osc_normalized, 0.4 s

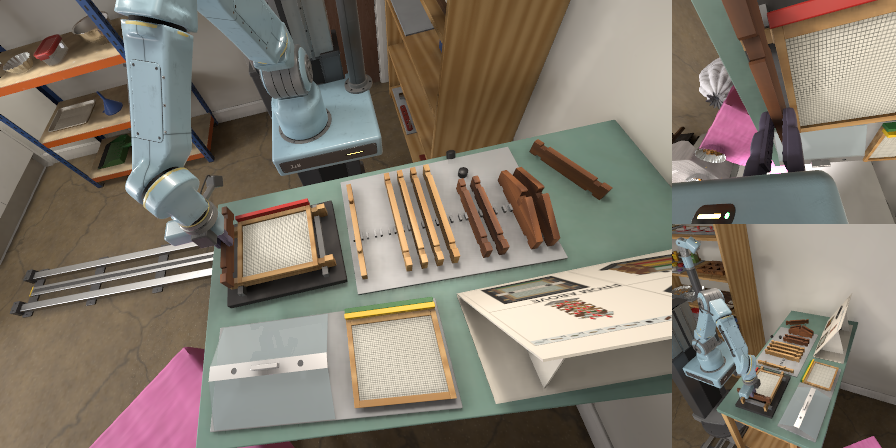R 495 -164 118, 1 0 -100, -6 100 0, 11. Base. Camera 821 139 650, -51 -11 -86, 11 98 -19

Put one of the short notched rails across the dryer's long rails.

[0.001, -0.006, -0.015, 0.000, 0.000, 0.000, 1.00, 0.000, 0.000, 0.000]
